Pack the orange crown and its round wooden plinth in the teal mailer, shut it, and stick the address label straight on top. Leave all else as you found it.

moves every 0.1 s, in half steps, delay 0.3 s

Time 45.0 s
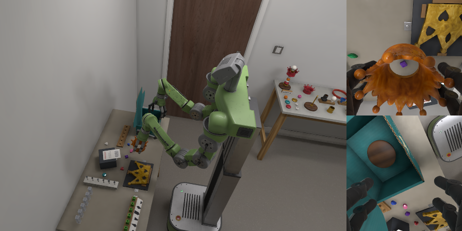C543 R499814587486597482579500439089t518447647i518552647m482552647r482448647e571779562 L474821518474597503486499401087t519557647i518454647m482440647r482557647e545797475

hold
L502498498
B500499500
B500495500
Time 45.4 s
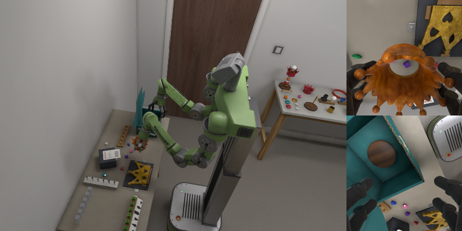C543 R499814587486597482579500439089t518447647i518552647m482552647r482448647e571779562 L474821520474597503486500401087t519557647i518454647m482440647r482557647e545797477

B499487500
B498477500
B498468500
B497459500
B497452500
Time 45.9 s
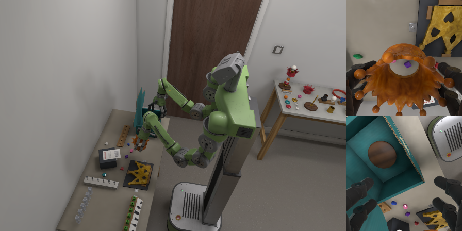C543 R499814588486597482579500439089t518447647i518552647m482552647r482448647e571779564 L475821521475597504486500401087t519557647i518454647m482440647r482557647e545797479

B496446500
B496442500
B495439500
B496438500
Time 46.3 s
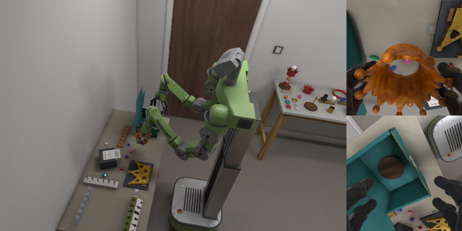C543 R502814604486597482579500439089t518447647i518552647m482552647r482448647e575779580 L478821537475597504486500401087t519557647i518454647m482440647r482557647e549797494

B496438500
B496440500
B496443500
B496448500
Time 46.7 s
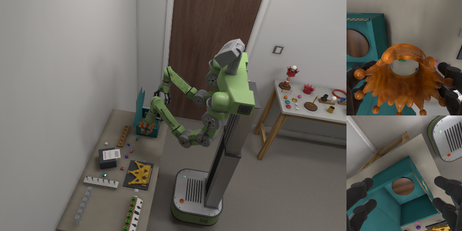C543 R508814628486597482579500439089t518447647i518552647m482552647r482448647e580779604 L483821561474597503486500401087t519557647i518454647m482440647r482557647e554797518

B497455500
B497462500
B498470500
B498479500
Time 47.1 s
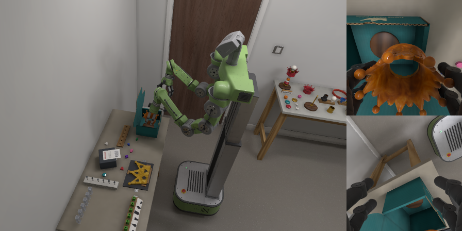C543 R513814652486597482579500439089t518447647i518552647m482552647r482448647e584779627 L488821585474597503486500401087t519557647i518454647m482440647r482557647e559797541

B499489500
hold
hold
hold
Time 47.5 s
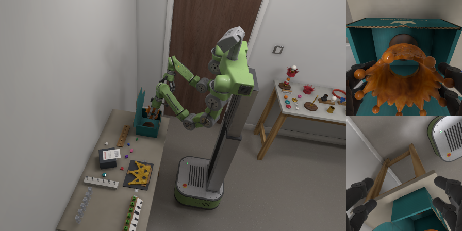C543 R515814665486597482579500439089t518447647i518552647m482552647r482448647e587779640 L491821598474597503486500401087t519557647i518454647m482440647r482557647e561797554

hold
hold
L500498502
L478506501
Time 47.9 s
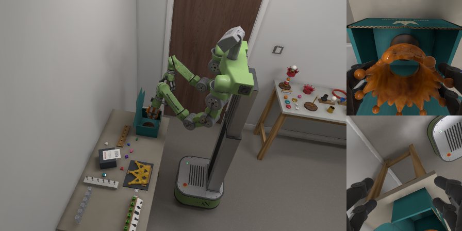C543 R515814665486597482579500439089t518447647i518552647m482552647r482448647e588779640 L491821597475597504486500401087t519557647i518454647m482440647r482557647e562797555

L458516499
L460540500
L476564499
L490580497
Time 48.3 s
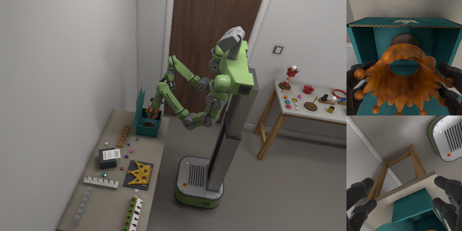C543 R516814666486597482579500439089t518447647i518552647m482552647r482448647e588779640 L490821598475597503486500401087t519557647i518454647m482440647r482557647e561797555

L500582498502498502500
L504580498
L504574498
L502554498
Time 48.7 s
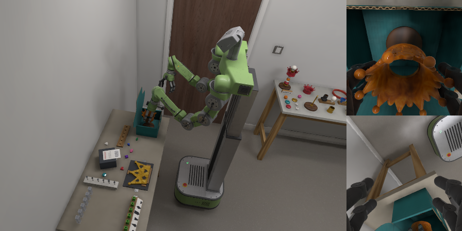C543 R515814665486597482579500439089t518447647i518552647m482552647r482448647e588779640 L483833598475597503486500401087t519557647i518454647m482440647r482557647e559798555

L502536498t500493501m500509502
L502518498
L502512498t500494501i500511500m500507501r500493501
Lt500498500i500504500m500503500r500498500
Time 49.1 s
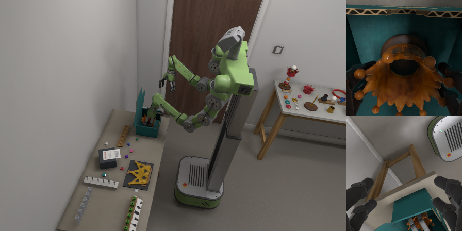C543 R516814665486597482579500439089t518447647i518552647m482552647r482448647e588779640 L483848598475597503487500401087t519557647i518454647m482440647r482557647e562801553

Lt500501500i500499500m500500501r500501500
Lt500502500i500499500m500499501r500501500
Lt500502500i500499500m500499501r500502501
Lt500502500i500498500m500500501r500502500
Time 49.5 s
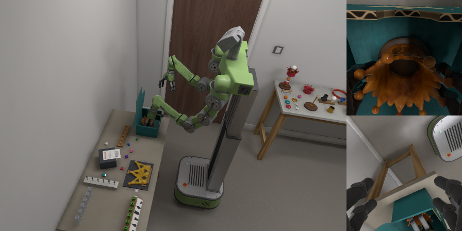C543 R516814665486597482579500439089t518447647i518552647m482552647r482448647e588779640 L483851598474597503487500401088t519557647i518454647m482439647r482558647e562802553

Lt500505500i500493500m500496500r500505500
Lt500510500i500481500m500491500r500512500
Lt500515499i500477500m500490499r500514500
Lt500509499m500494499r500508499
Lt500502500m500499500r500501500
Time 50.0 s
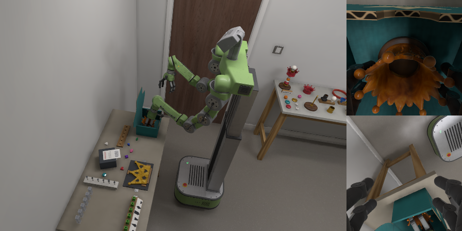C543 R515814665486597482579500439089t518447647i518552647m482552647r482448647e588779640 L483851598474597504487500401097t519562647i518450647m482434647r482562647e562802553

Lm500501500r500498500
hold
Lm500501500
Lm500501500
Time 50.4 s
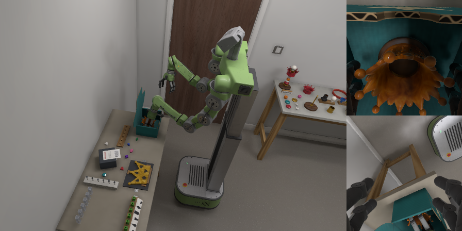C543 R516814665486597482579500439089t518447647i518552647m482552647r482448647e588779640 L483851598474597504487500401126t519574646i518427647m482425647r482574647e562802553

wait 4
L502498496
hold
hold
hold
R488490493500496500500t500506500i500495500m500495500r500505500 L502490498
R471482490498490502500t500512500i500490500m500490500r500510500 L502474500
R443466485496482502500t500512500i500489500m500489500r500511500 L502448498500502500500
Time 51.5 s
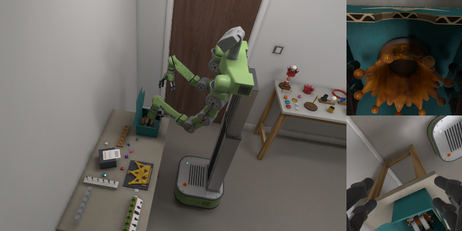C543 R516814665486597482579500439089t518447647i518552647m482552647r482448647e588779640 L483851598474597504487500401126t519573647i518427647m482427647r482573647e563802552

R421454481496474502500i500489500m500489500r500511500 L502424494500504500500t500497500i500503500m500503500r500497500
R405444476496470504500i500489500m500489500r500511500 L503410476500516500500t500491500i500508500m500508500r500492500
R401444474496468504500t500503500i500495500m500495500r500505500 L509408454500528500500t500488500i500512500m500511500r500488500
R402448468494468504500t500504500i500495500m500495500r500505500e409436521 L514412433502542500500t500490500i500511500m500511500r500489500e499494488
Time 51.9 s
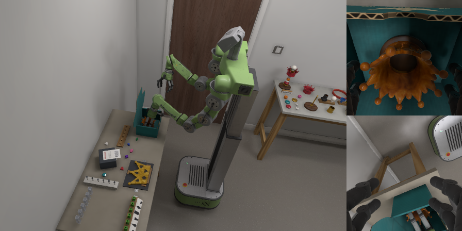C543 R510811664487597480583499444071t518458647i518544647m482544647r482456647e582776643 L484846598474597504487500401126t519573647i518427647m482427647r482573647e562801553

R406454462494468506500t500505500 L517414421502550500500t500493500i500511500m500511500r500489500
R411472449494470506500t500501500i500498500m500498500r500502500 L515416413502556502500t500495500i500511500m500511500r500489500
R417492441496472506500t500505499i500493499m500493499r500507499 L511418411502556502500t500495500i500511500m500511500r500489500
R437502446498478504500t500502500i500499500m500499500r500501500 L501424410500556500500t500494500i500511500m500511500r500489500
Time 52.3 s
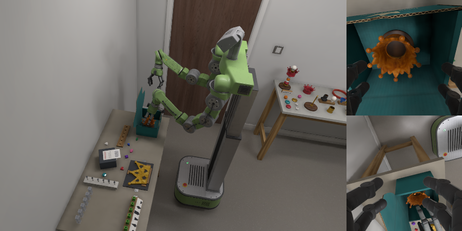C543 R489801659492596473593498464058t518462647i518536647m482536647r482464647e563764648 L485828591475596509469501405107t519561647i518439647m482438647r482561647e562800550

R460504462498484504500t500505499i500495499m500495499r500505499 L492430407500556500500t500493500i500511500m500511500r500489500
R483504481t500501500i500502500m500502500r500498500 L480434405500558500500t500492500i500511500m500511500r500489500
R496502494t500499500 L474440404502556502500t500491500i500512500m500511500r500488500
L465446408502556502500t500491500i500505500m500505500r500495500
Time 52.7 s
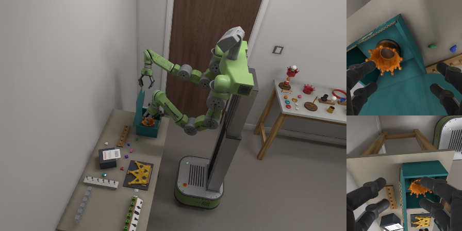C543 R473798648496595469599499483048t518467647i518531646m482531646r482469646e548757647 L487812574479596520435502424087t519554647i518452647m482452647r482548647e561796543

Rt500499500 L457452419502556502500t500491500i500505500m500505500r500495500
L443468448500556502500t500491500m500504500
L433486482500554502500t500499499i500505499m500505499r500495499
L423504519502554502500t500495499i500511498m500511498r500489498
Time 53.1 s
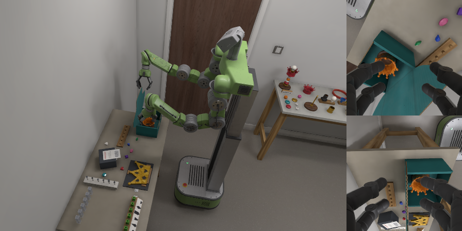C543 R470798645496595468599500487049t518467647i518532646m482532646r482468646e546757647 L482800555488595528411502455064t519543647i518464647m482463647r482536647e556779535

L421512543502550504500t500499500i500501500m500501500r500499500
L437514546500538504500t500495500i500504500m500504500r500497500
L460510534500524504500t500498501i500495501m500495501r500505501
L483504517500512504500t500498500
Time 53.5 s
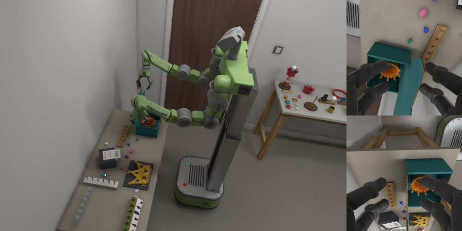C543 R470798645495595468599500486050t518467647i518533646m482533646r482467646e546758647 L469796549500595532400502493052t519537646i518469646m482469646r482530646e541765532

hold
hold
hold
hold
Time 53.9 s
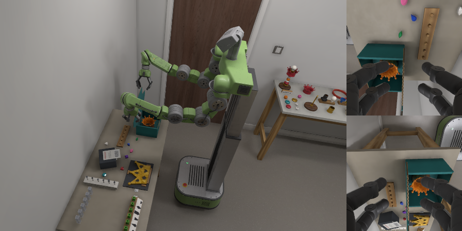C543 R470799645496595468599500486050t518467647i518533646m482533646r482467646e546758647 L458798556505595532401501513048t519533647i518469647m482469647r482531647e530762535

hold
L502500502
hold
hold
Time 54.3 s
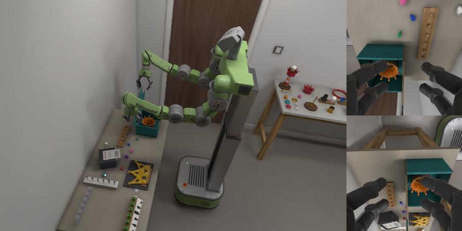C543 R470798645495595468599500486050t518467647i518533646m482533646r482467646e546758647 L459798556504595532401500513050t519533647i518467647m482467647r482532647e530762535

L504498500
hold
hold
R502502494t500506500i500495500m500495500r500505500 L504502506t500495500i500506500m500506500r500494500
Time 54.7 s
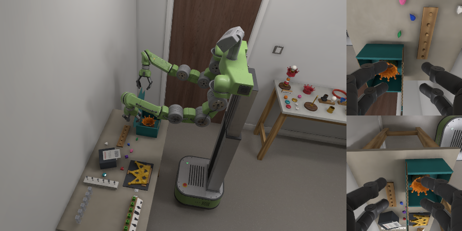C543 R470798645496595468599500486050t518467647i518533646m482533646r482467646e546758647 L459799557504595532401500513050t519533647i518467647m482467647r482532647e530762535

R503508486t500511500i500489500m500489500r500511500 L505508512t500489500i500511500m500512500r500489500
R504518474t500512500i500488500m500488500r500512500 L509518525t500488500i500512500m500512500r500488500
R502526464t500512500i500488500m500488500r500512500 L512524535t500488500i500513500m500513500r500488500
R504528460500502500500t500502499i500498499m500498499r500502499 L516528541500496498500t500498499i500504499m500504499r500496499
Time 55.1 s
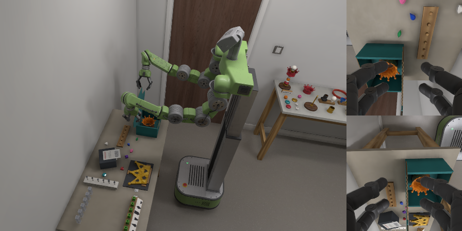C543 R470799645495595468599500486044t518470647i518530646m482530646r482470646e546758646 L459799557504595532401500513044t519530647i518470647m482470647r482530647e530763535

R504524464500508500500t500505498i500492498m500492498r500508498 L516524537500490498500t500494498i500510497m500510497r500490497
R510520471498518498500t500503500i500496500m500496500r500504500 L516518529500480498500t500497500i500503500m500503500r500496500
R513512477498528498500t500502500i500497500m500497500r500503500 L519512519500470498500t500497500i500504499m500504499r500496499
R517506483500538498500t500504499i500494498m500494498r500506498 L521506511502462498500t500501501i500499501m500499501r500501501
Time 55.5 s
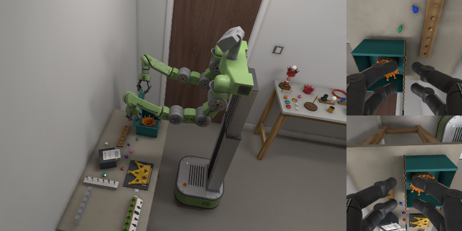C543 R470804638495595468599500485022t518481646i518520646m482520646r482480646e547762643 L461804564504595532401501511021t519519646i518482646m482482646r482518646e532767538

R521502487500546498500t500499501i500501501m500501501r500499501 L524502505500456498500t499500500i500501500m500501500r500499500
R521500489500550498500t500502500i500497500m500497500r500503500 L524500503500450498500t500496499i500506499m500506499r500495499
R521498491498550498500t500505498i500494498m500493498r500506498 L522498503500450498500t500492497i500511496m500511496r500489496
R519498489498550498500t500508497i500489496m500489496r500511496 L522498505500450498500i500509497r500491497
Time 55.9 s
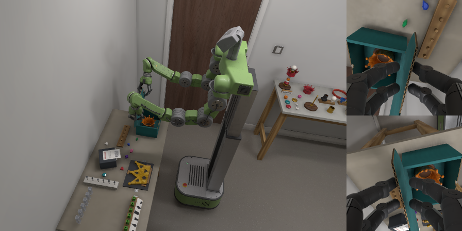C543 R472807634490595469593498464012t518485645i518514645m482514645r482486645e551768641 L464807568498594533401502489015t519516646i518485646m482486646r482514646e536774540

R519500487498550498500t500507497i500493497m500492497r500507497 L521500509500450498500t500492498i500506498r500494498
R517500483498552498500t500508497i500495498m500492497r500505498 L521500511502448496500t500494498i500501500m500506498r500499500
R517500483498552498500t500507498i500498500m500494498r500502500 L521500511502448496500t500497499i500498501m500503499r500501500
R515498481498550498500t500505499i500500501 L519500513500450498500t500499500i500496502m500501500r500502501
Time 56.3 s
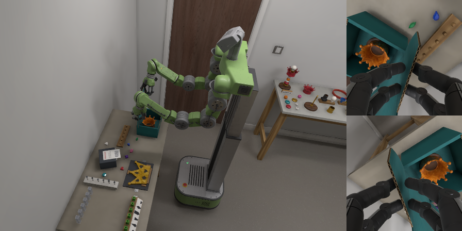C543 R476807632481595474575497434005t518486646i518507643m482511645r482493643e558775638 L467807569488595530411503455004t518514645i518495643m482489645r482506643e543781540

R513500481498550498500t500503500i500502502m500497500r500500501 L519500515500450498500t500500501i500495502m500499501r500503501
R511500479498550498500t500501500i500504502m500499500r500498501 L517500517502450498500i500495502m500498501
R511500479498550498500i500505502m500502501r500497501 L517500517502450498500t500500499i500496501r500502501
R509502479498550500500t499500500m500503501r500497501 L515502517502450498500t500499499i500497501r500503501
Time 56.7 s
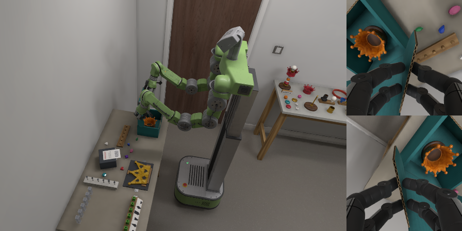C543 R479807629474595482547496412001t519488645i518505643m482510645r482493643e564781635 L471807571479595525432504426005t519514646i518493644m482490645r482508644e549786542

R507502478498552500500t500499500i500504501m500502500 L513502519502450500500
R507502478496550500500t500499500i500506501m500504501r500494502 L513502519502450500500i500498501m500499501r500502501
R507502478496546500500i500505501 L511502519504454500500t500498500i500497501m500496501r500503501
R505502484498534500500t500501500i500503501 L509500515504466500500m500497501r500503501
